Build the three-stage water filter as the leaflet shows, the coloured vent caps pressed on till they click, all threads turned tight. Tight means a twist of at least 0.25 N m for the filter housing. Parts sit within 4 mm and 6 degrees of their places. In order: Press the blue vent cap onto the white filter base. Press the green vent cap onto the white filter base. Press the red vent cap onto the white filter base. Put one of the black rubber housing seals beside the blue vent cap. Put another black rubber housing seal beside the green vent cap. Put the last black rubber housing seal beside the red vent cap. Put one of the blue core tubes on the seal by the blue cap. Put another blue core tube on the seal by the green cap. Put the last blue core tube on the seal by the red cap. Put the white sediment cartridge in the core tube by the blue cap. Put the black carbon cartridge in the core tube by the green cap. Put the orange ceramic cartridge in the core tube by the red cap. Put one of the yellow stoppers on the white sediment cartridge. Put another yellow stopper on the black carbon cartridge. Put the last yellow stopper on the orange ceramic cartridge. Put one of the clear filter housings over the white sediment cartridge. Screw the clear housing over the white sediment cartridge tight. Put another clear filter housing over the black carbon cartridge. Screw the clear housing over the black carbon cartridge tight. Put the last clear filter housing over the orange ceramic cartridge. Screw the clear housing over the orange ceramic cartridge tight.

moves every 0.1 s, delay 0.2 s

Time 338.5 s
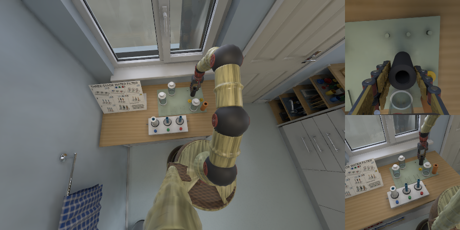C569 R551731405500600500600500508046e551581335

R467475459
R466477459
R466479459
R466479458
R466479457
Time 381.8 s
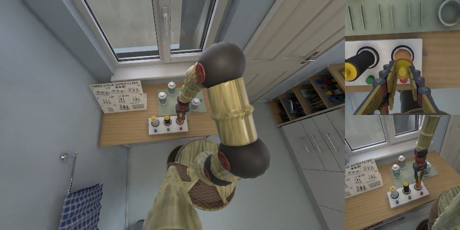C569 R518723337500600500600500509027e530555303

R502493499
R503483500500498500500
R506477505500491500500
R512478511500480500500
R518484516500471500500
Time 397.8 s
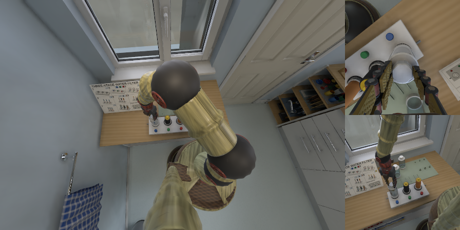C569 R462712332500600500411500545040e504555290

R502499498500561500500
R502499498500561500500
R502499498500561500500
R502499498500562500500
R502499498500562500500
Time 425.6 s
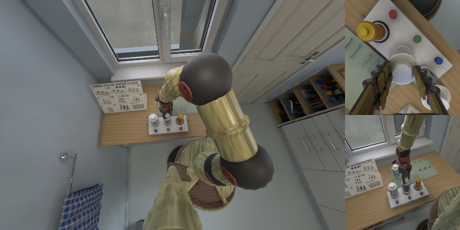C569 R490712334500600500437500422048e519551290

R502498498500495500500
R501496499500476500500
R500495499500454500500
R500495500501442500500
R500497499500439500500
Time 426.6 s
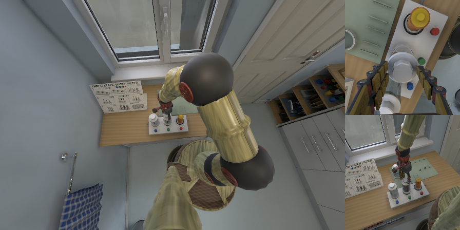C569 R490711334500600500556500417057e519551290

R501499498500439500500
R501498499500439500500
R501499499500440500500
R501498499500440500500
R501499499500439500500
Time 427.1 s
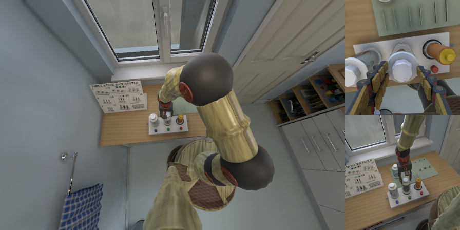C569 R490711334500600500599500510057e519551290

R501498499500439500500
R501499499500439500500
R501498499500439500500
R501499499500439500500
R500498499500439500500
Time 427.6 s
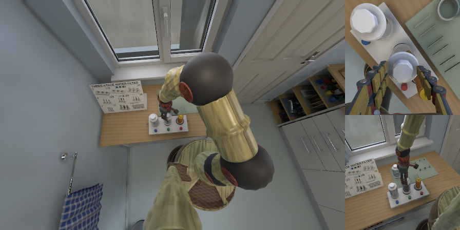C569 R490711334500600500529500596057e519551290

R500499499500439500460
R500498499500439500460
R501499498500443500460
R501498498500463500500
R501498499500485500460
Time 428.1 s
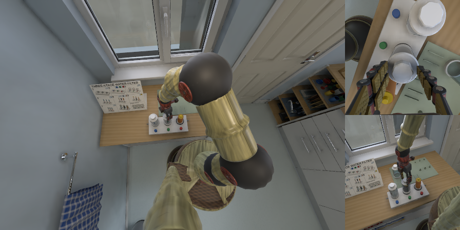C569 R490711334501600500438501578057e519551290

R501498499501498501460
R502499499500500501460
hold
hold
hold
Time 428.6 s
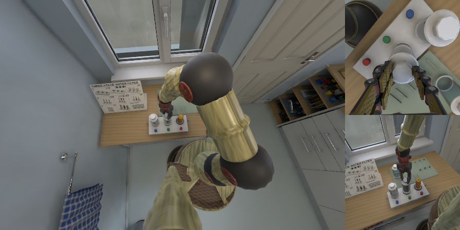C569 R490711334500600500422500562040e519551290

hold
hold
R501499499501524499500
R501499499500548499500
R501499499500561500500
R502499498500561500500
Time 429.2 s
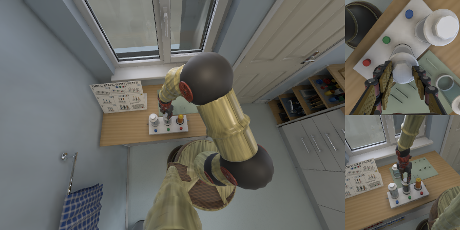C569 R490711334500600500428500570040e519551290

R502499498500561500500
R502499498500561500500
R501499498500561500500
R501499498500561500500
R501499498500561500500
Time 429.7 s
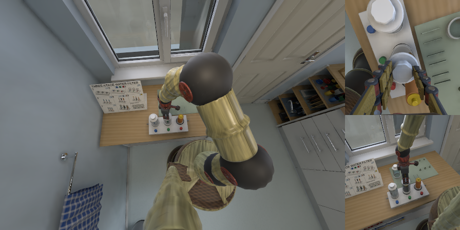C569 R490712334500600500527500596040e519551290

R501499498500561500500
R501499498500561500500
R501499498500561500500
R501499498500561500500
R501499498500561500500
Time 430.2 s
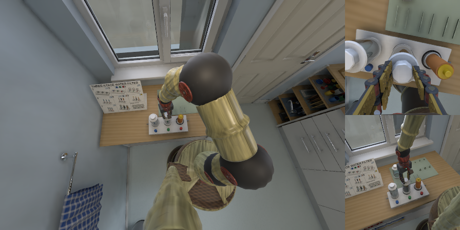C569 R490712334500600500597500523040e519551290

R501499498500561500500
R500499498500561500500
R500499498500561500500
R500499498500561500500
R500499498500561500500
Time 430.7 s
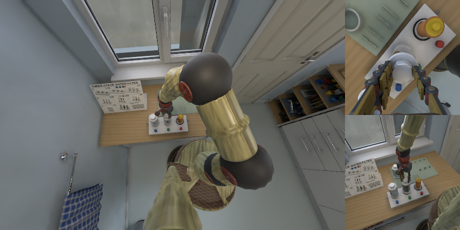C569 R490712334500600500567500425040e519551290

R500499498500561500500
R500499499500561500500
R500499499500557500517
R500499499500537500500
R500499499500515500500
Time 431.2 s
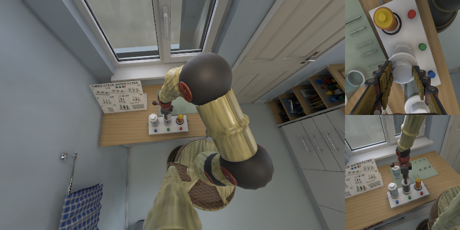C569 R490712334500600500466500406040e519551290

hold
hold
hold
hold
hold
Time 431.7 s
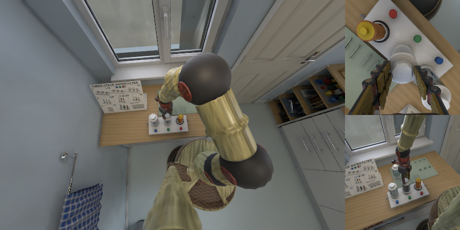C569 R490712334500600500437500422054e519551291

R502498499500496500500
R501497499500476500500
R501497499500455500500
R500497498500442500500
R501498498500439500500
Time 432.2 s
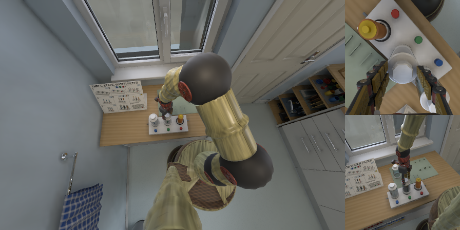C569 R490712334500600500448500415057e519551291

R501498499500439501500
R501499499500439501500
R501499499500439500500
R501499499500439500500
R501498499500439500500
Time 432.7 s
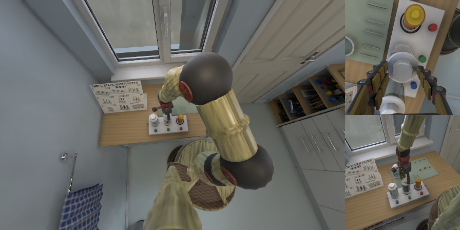C569 R490712334500600500547500412057e519551291

R501498499500439500500
R501498499500439500500
R501499498500439500500
R501499499500439500500
R501499499500439500500
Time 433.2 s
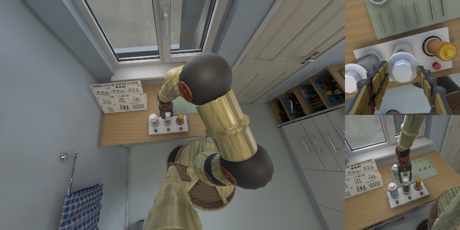C569 R490712334500600500600500500057e519551291

R501498499500440500500
R501498498500440500500
R501498498500439501500
R501499499500439501500
R501499499500439500500
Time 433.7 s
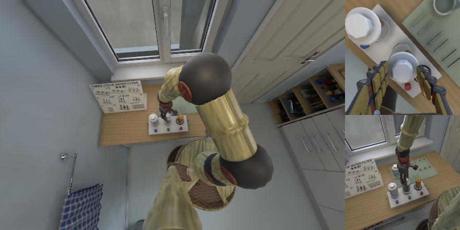C569 R490712334501600500549500587057e519551290

R500499499501439500460
R500498499501439500460
R501498499500443500460
R501498499500463500500
R501499499500485500500
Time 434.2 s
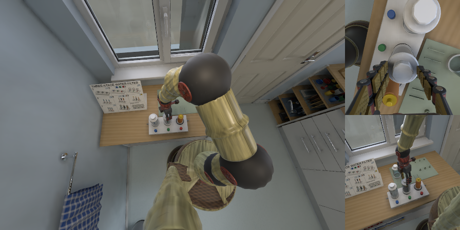C569 R490712334500600500446500584057e519551290

R501498498500497500460
R501498498500500500460
R501498498500501500490
R501498498500501500490
R501498498500500500490
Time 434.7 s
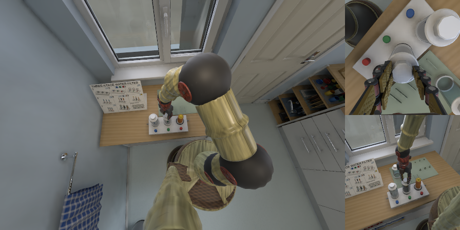C569 R490712334500600500422500562041e519551290

hold
hold
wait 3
R501498498500524500500
R501498498500548500500
R501498498500561500500
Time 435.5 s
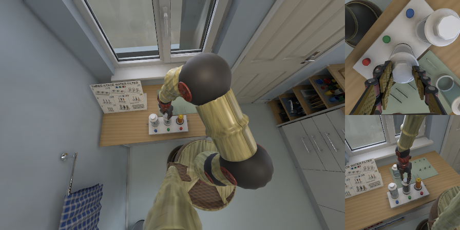C569 R490712334500600500422500562040e519551290

R501498498500561500500
R501498498500561500500
R501498498500562500500
R501498498500562500500
R501498498500562500500
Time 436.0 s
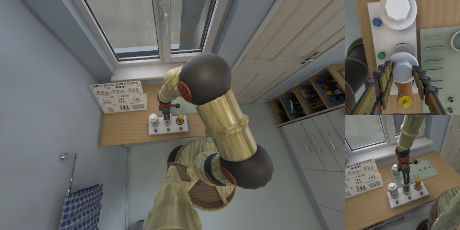C569 R490712334500600500505500600040e519551290

R501498498500562500500
R501498498500562500500
R501498498500561500500
R500499498500561500500
R500499498500562500500
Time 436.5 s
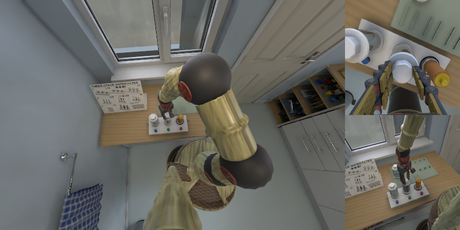C569 R490713334500600499590500543040e519551291

R501499498500562500500
R501499499500561499500
R501499499500561499500
R501499499500561500500
R501499499500561500500
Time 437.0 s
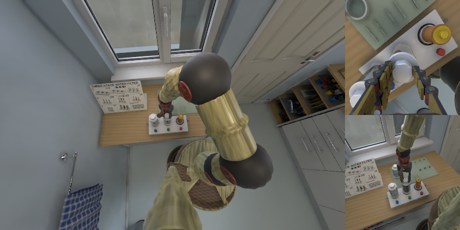C569 R490713334499600500581500441040e519552291

R501499499500561500500
R501499499500561500500
R501499499500561500500
R501499499500557500517
R501499499500537500500
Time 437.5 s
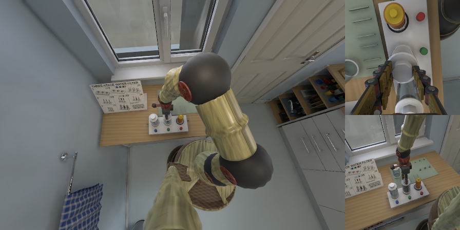C569 R490713334500600500487500401040e519552291

R501498499500515500500
R501498499500503500500
hold
hold
hold
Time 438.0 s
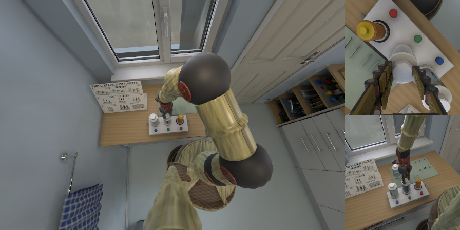C569 R490713334500600500437500422046e519552291

hold
R500498498500496500500
R501498498500476500500
R501497499500453500500
R501497499500440500500
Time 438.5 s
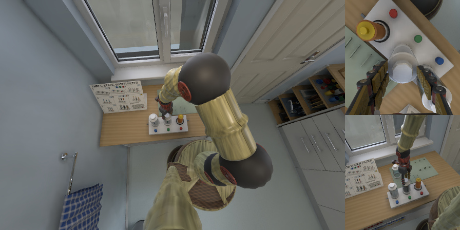C569 R490713334500600500439500421057e518552291

R501498499500438500500
R501499498500438500500
R501499499500438500500
R501498499500438500500
R501498499500438500500
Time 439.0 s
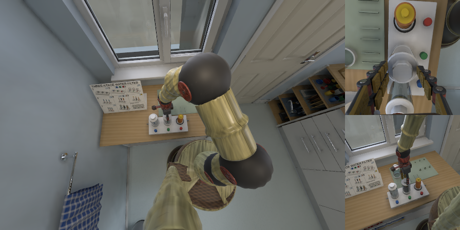C569 R490713334500600500540500408057e519551291

R501498499500438500500
R501499499500438500500
R501499499500438500500
R501499498500438500500
R501498498500438500500
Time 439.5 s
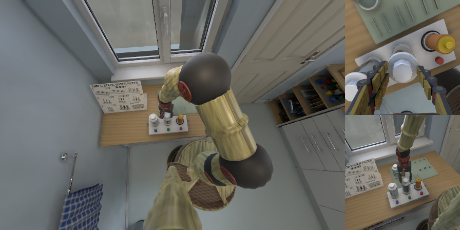C569 R490713334500600500598500482057e519552291

R501498498500438500500
R501498499500438500500
R501499499500438500460
R501499499500438500460
R501499499500442500460
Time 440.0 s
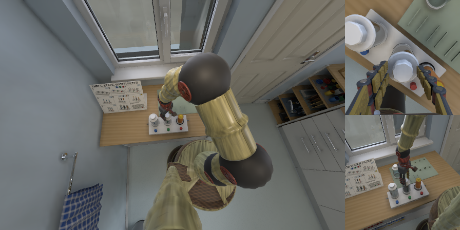C569 R490713334500600500552500585057e518552291

R500498499500462500500
hold
R501498498501498500460
R501499498501500500460
R502499498500500500460
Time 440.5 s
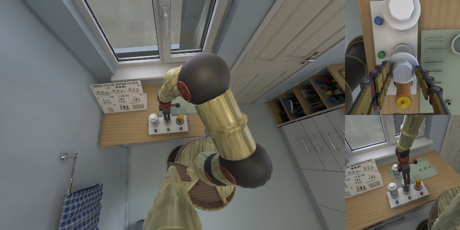C569 R490713334501600500489500599043e518552291

hold
hold
hold
hold
R501499498500524500500
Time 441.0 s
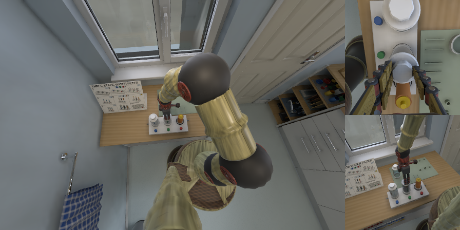C569 R490713334500600500489500599040e519552291

R501499498500549500500
R501499498500562500500
R501499498500562500500
R501499498500562500500
R501499498500563500500
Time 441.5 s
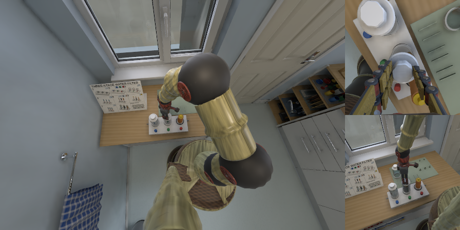C569 R490713334500600500541500591040e518552291

R501499498500563500500
R501499498500562500500
R501499498500562500500
R501499498500562500500
R501499498500562500500
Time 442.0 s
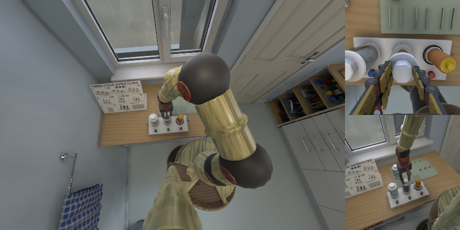C569 R490713334500600500600500506040e518552291

R500499498500562500500
R500499498500562500500
R500499498500562500500
R500499498500562500500
R500499498500562500500
